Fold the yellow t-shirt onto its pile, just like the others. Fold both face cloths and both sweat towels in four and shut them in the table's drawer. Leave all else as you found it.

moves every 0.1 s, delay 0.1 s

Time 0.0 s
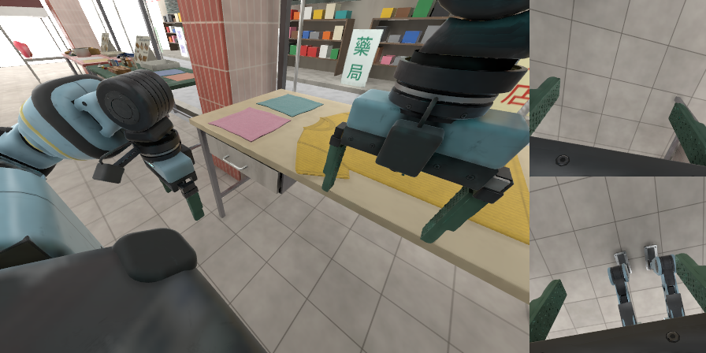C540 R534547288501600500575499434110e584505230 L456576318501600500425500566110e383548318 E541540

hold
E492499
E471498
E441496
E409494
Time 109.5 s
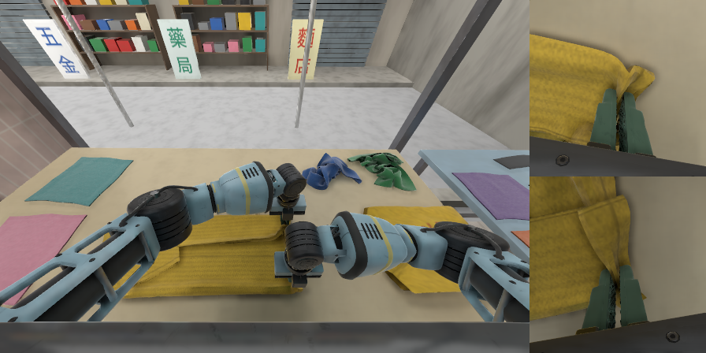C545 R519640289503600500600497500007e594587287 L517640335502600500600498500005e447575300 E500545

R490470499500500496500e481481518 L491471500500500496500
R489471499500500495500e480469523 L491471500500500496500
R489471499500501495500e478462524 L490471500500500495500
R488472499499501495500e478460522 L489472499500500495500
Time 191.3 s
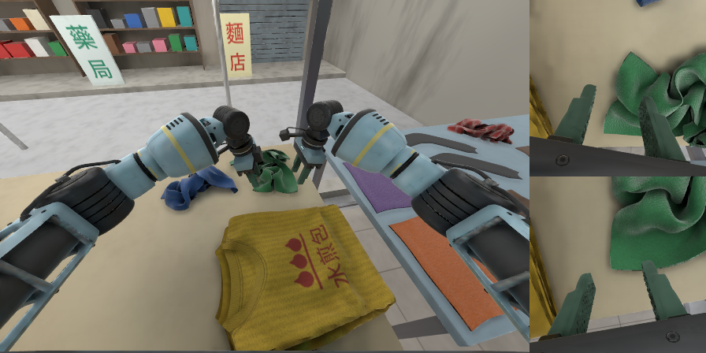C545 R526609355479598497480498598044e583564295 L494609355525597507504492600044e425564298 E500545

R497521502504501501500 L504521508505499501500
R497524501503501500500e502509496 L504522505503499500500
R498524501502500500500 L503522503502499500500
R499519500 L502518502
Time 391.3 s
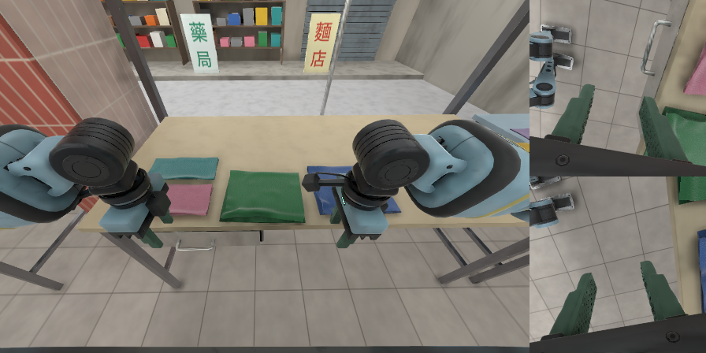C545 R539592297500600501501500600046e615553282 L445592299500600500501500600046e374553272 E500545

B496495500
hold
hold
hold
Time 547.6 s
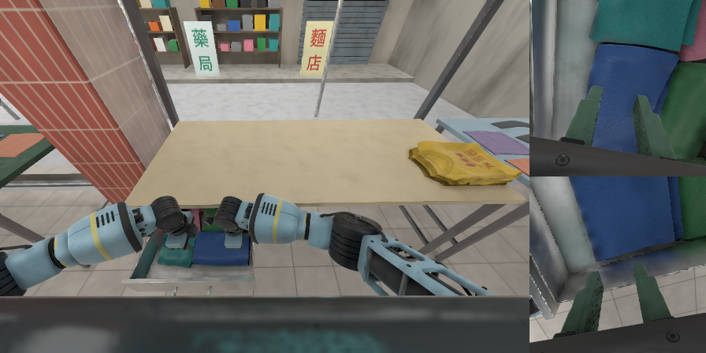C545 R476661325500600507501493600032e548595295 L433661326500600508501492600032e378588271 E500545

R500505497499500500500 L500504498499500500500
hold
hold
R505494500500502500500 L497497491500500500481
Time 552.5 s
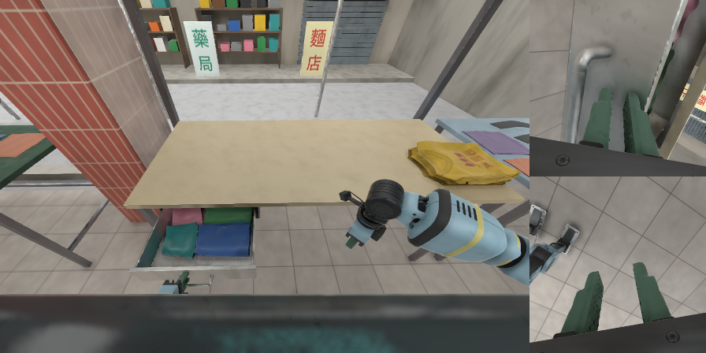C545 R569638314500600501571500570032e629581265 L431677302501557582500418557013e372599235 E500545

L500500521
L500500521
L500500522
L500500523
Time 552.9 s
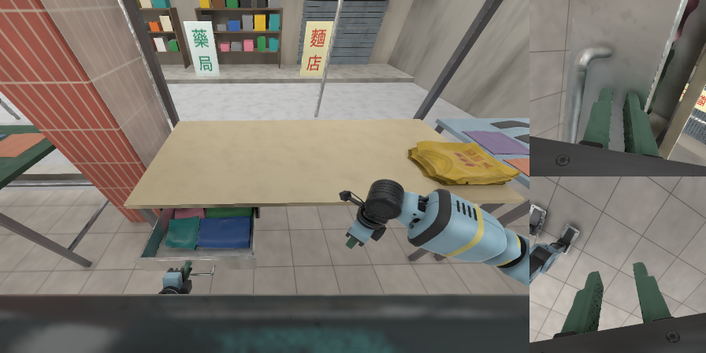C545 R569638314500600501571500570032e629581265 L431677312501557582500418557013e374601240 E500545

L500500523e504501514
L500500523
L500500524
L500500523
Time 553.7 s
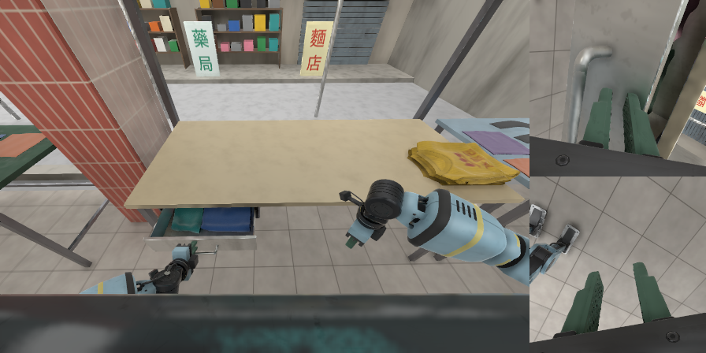C545 R569638314500600501571500570032e629581265 L431677333500557582500418557013e379603250 E500545

L500501521
L500500520
L500500520
L500500520
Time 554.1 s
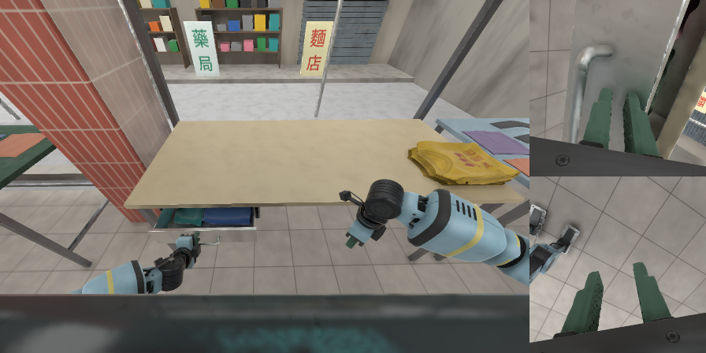C545 R569638314500600501571500570032e629581265 L431677342501557582500418557013e382604254 E500545

L500500519
L500500517e505499512
L500500516
L500500515
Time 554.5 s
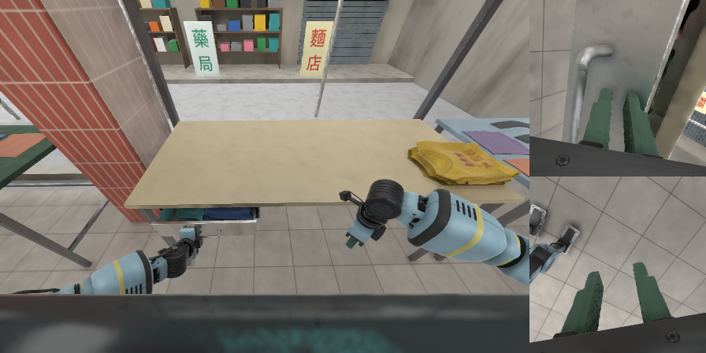C545 R569638314500600501571500570032e629581265 L430677349500557582500418557013e384604258 E500545

L500500514
L500500513
L500500512
L500500511
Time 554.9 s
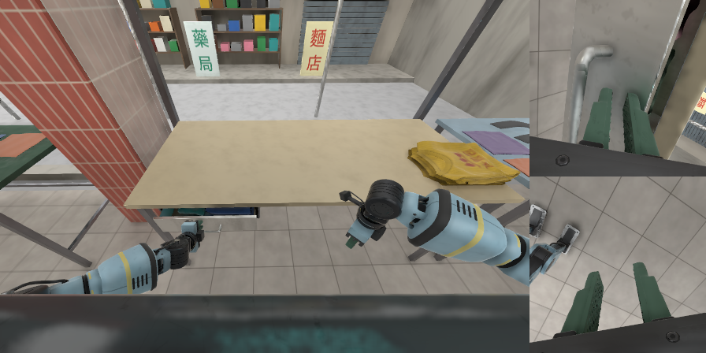C545 R569638314500600501571500570032e629581265 L430677355500557582500418557013e386604262 E500545

L501500510
L501500509
L501500508500500499500
L500500507
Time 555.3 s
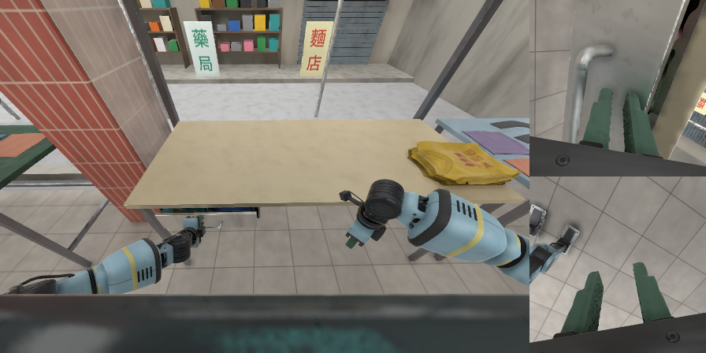C545 R569638314500600501571500570032e629581265 L430677359500557582500418557013e388604264 E500545

L500501505
L500501504
L500501503
hold
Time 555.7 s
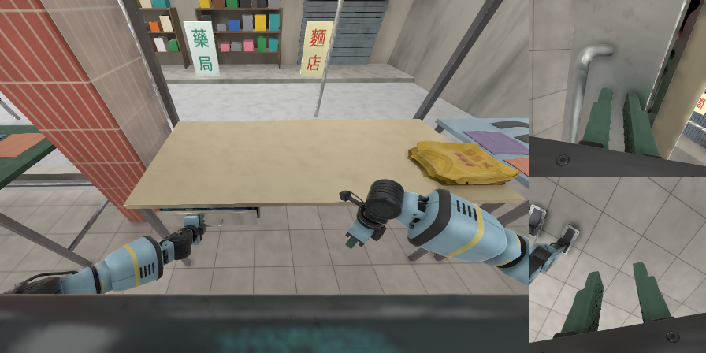C545 R569638314500600501571500570032e629581265 L430677361501557582500418557013e389604265 E500545

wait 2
L501500501
L501501503
L501501504
L500500504
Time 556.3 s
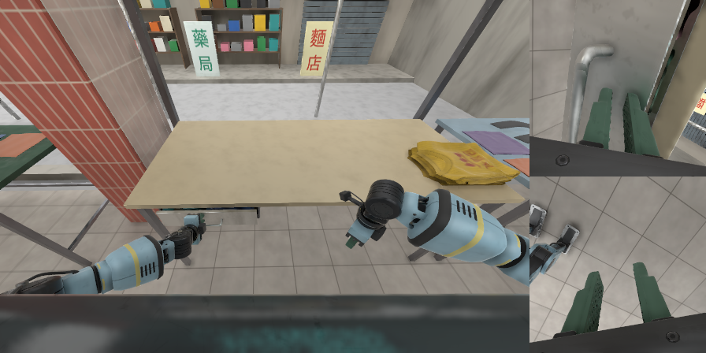C545 R569638314500600501571500570032e629581265 L430677362500557582500418557013e389604266 E500545

L500500504
L500500505
L500500505
L500500504
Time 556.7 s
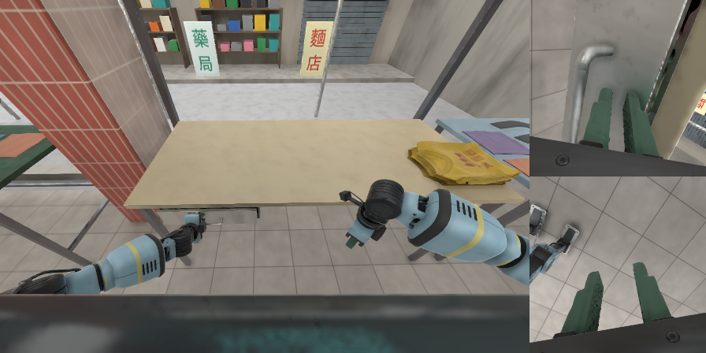C545 R569638314500600501571500570032e629581265 L430677364501557582500418557013e390604267 E500545

L500500504
L500500504
L500500504
L500500504
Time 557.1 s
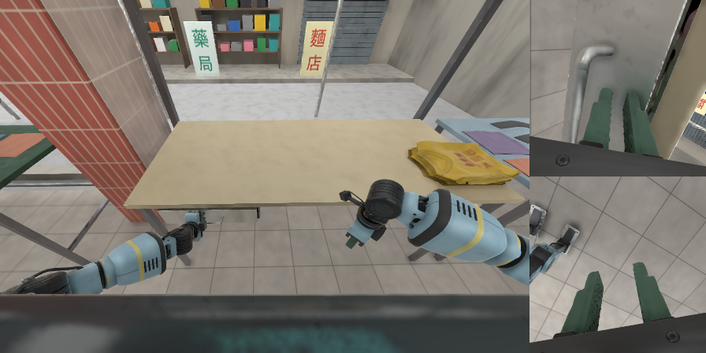C545 R569638314500600501571500570032e629581265 L430677365501557582500418557013e391604267 E500545

L500500504
L500500504
L501500504
L501500504
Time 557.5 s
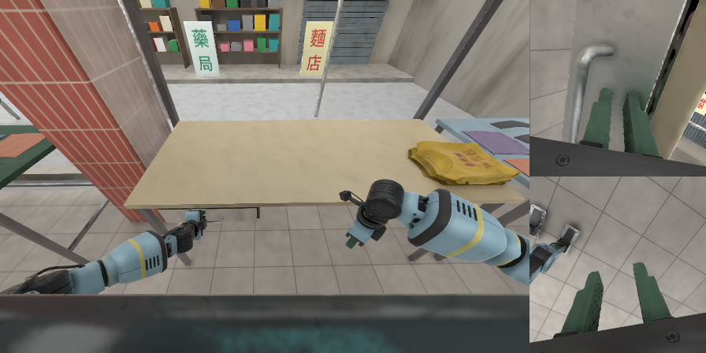C545 R569638314500600501571500570032e629581265 L430677366501557582500418557013e391604268 E500545

L501500504
L500500505
L500501506
L500500500
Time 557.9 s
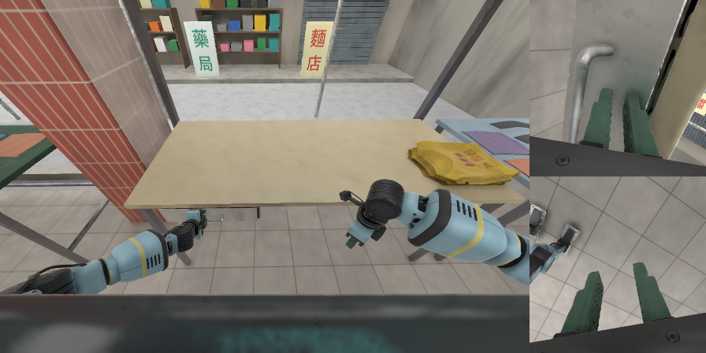C545 R569638314500600501571499570032e629581265 L430677367501557582500418557013e392604269 E500545

hold
hold
hold
L500501501
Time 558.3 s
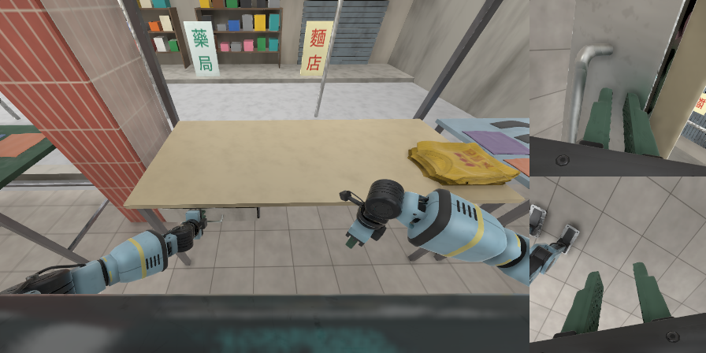C545 R569638314500600501571500570032e629581265 L430676367501557582500418557013e392604269 E500545

hold
L500500498499500500500
L500497490498500500500
L500494482496500501500
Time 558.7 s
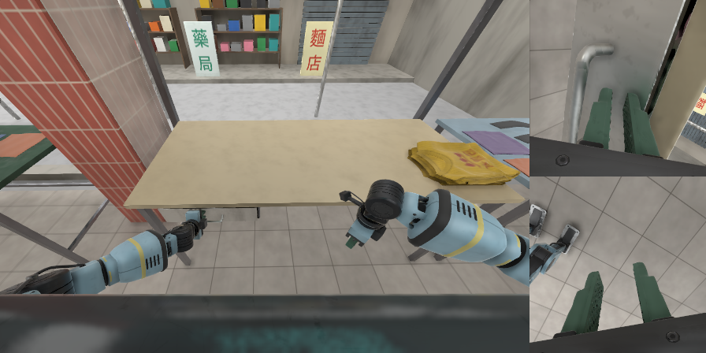C545 R569638314500600501571500570032e629581265 L431676365501558581500419558013e390604268 E500545

L499493479496501501500
L500493483497501500500
L500497491
hold
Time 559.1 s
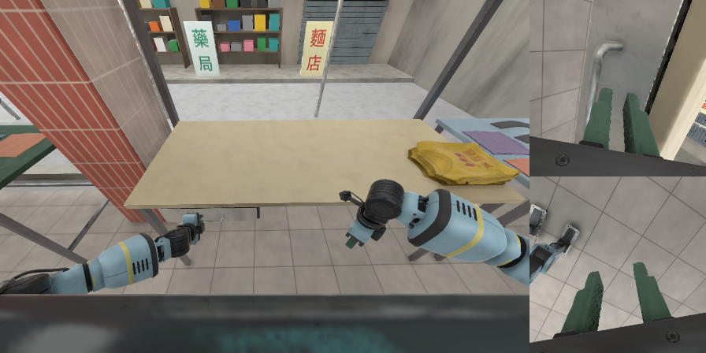C545 R569638314500600501571500570032e629581265 L430673358501562579501421562013e386601266 E500545

hold
L500500500
R500500500500500500540 L500499497499499500540
R500500500500500500540 L499496491496498499540
R501500499500500500540 L499492485493498498540
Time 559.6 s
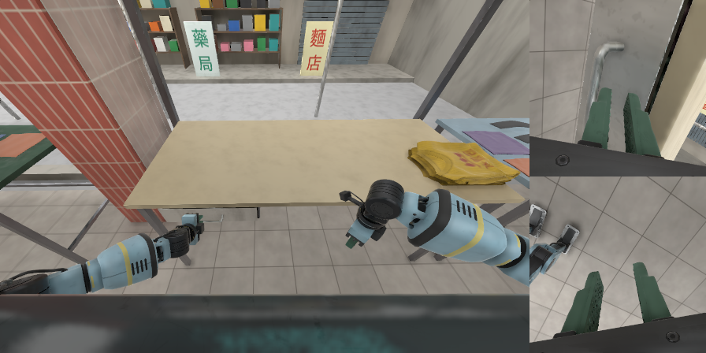C545 R569638314500600501571500570036e629581265 L430673358500562578500422562022e385601265 E500545

R501500499500500500540 L498488478489497497540
R501500499 L498485472487496496540
R502500499 L498484471486496496500
R502500498 L498485472485496496500
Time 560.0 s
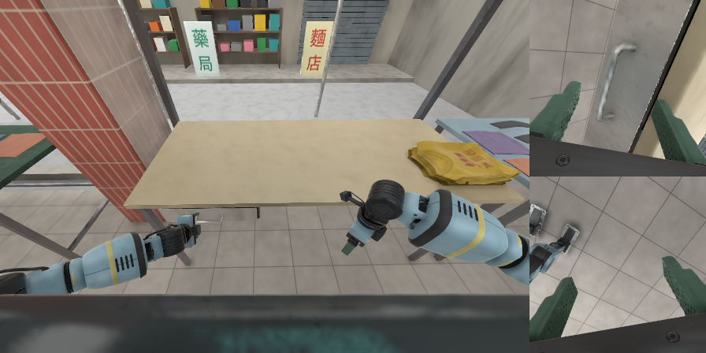C545 R569638314500600501571500570090e629581265 L429668348500573568494432573079e378595264 E500545

L498484473485495496500
R501500499 L498484475486495497500e488481501
L498483476486494497500
R502500500 L498483477486493497500
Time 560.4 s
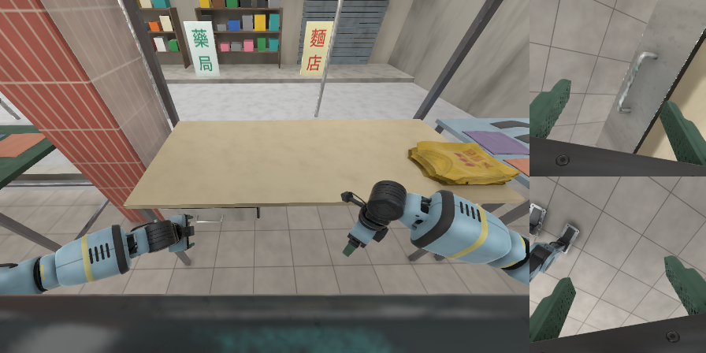C545 R570638313500600501571500570090e630580264 L428661337500586551485449585090e372587263 E500545

R502500499 L498482478486493497500
L498482479487493497500
R501500500 L498481480487492498500
R502500500 L498482480487492498500
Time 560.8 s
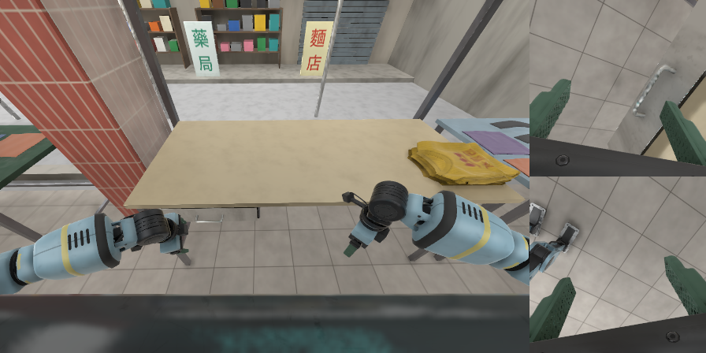C545 R570638313500600501571500570090e630580263 L427653326499595531472470591090e369580263 E500545

L498481481487492497500
R501500499 L498482484488492498500
L498486488490494499500
R501500500 L500491492493496499500
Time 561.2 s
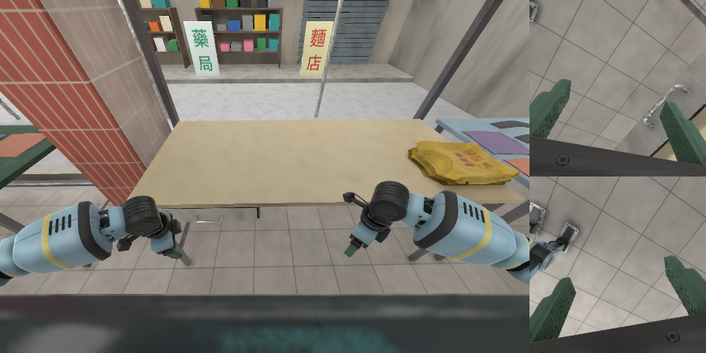C545 R571638313500600501571500570090e631580263 L426646319499599515462486591090e367577263 E500545

L500495497
hold
hold
hold
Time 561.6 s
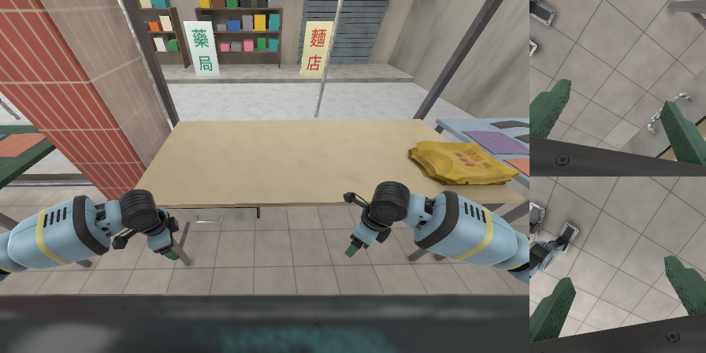C545 R571638313500600501571500570090e631580263 L426643317500600509458492591090e367576264 E500545

hold
L500501500
hold
L500501500
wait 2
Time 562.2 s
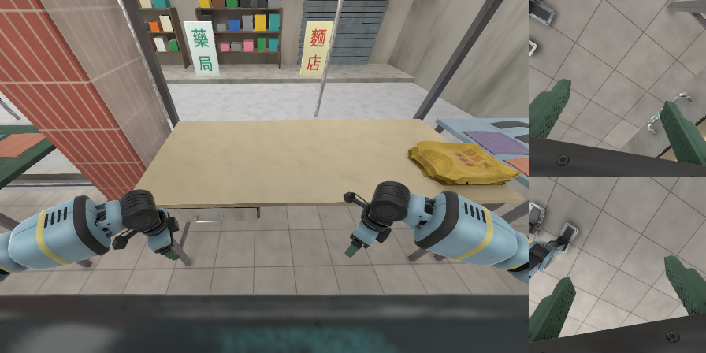C545 R571638313500600501571500570090e631580263 L426643317500600509458492591090e367576264 E500545

hold
hold
hold
hold
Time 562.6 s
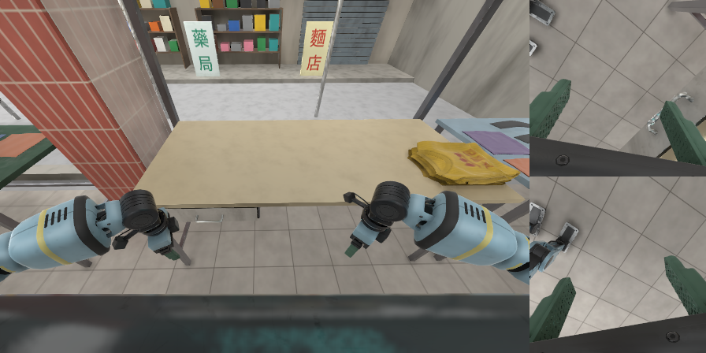C545 R571638313500600501571500570090e631580263 L426643317500600509458492591090e367576264 E500545

hold
hold
hold
hold
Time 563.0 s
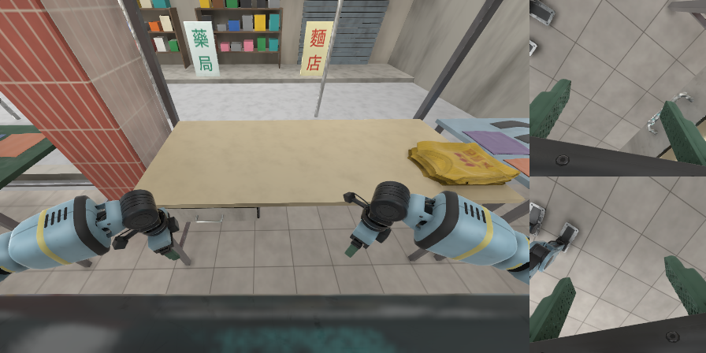C545 R571638313500600501571500570090e631580263 L426643317500600509458492591090e367576264 E500545

done
